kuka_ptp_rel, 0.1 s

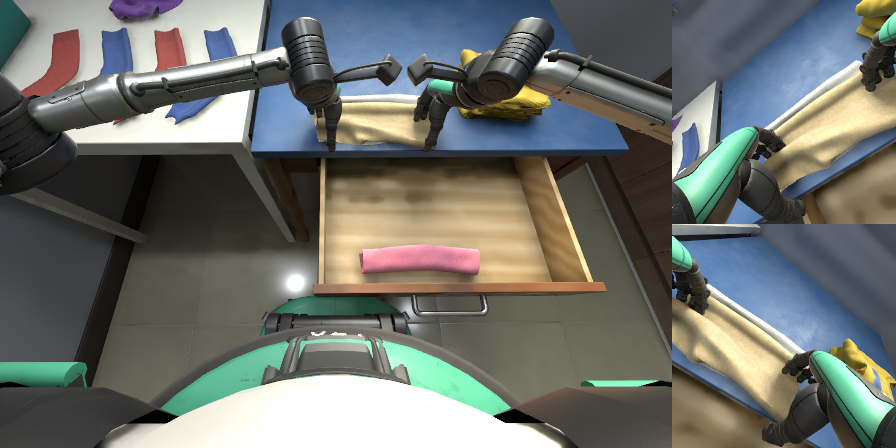R joints 75 60 -74 116 49 -69 61, 524 -184 776, -12 5 -99, 99 0 -12, 79, tips 15 1 125, 21 92 125, 4 99 125, -12 93 121, -28 93 108. L joints 85 30 -85 105 44 -80 78, 526 8 775, -12 -5 -99, -99 0 12, 79, tips 15 -2 124, 21 -92 125, 4 -99 124, -12 -93 122, -28 -94 107. Torso joints 164. Base. Head 0 56. Camera 163 0 1178, 36 0 -93, 0 -100 0

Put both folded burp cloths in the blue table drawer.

R: PTP_REL {A1 -0.77, A2 1.87, A3 0.02, A4 2.22, A5 -0.93, A6 0.53, A7 0.84}
R: GRIP(75.7)
R: SET_middle({middle_x 0.1, middle_y -1.1, middle_z 0.2})
L: PTP_REL {A1 -0.32, A2 -0.11, A3 -0.21, A4 1.48, A5 -0.79, A6 -0.86, A7 1.30}
L: GRIP(74.9)
L: SET_middle({middle_x -0.1, middle_y 1.3, middle_z 0.2})
